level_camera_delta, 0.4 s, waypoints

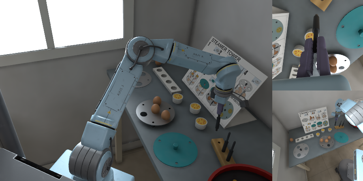R 358 688 785, 8 100 -5, -59 0 -81, 7. Base. Camera 862, 1 60 80, 100 -2 0

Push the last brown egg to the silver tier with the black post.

R440509635486467472493 B500500500
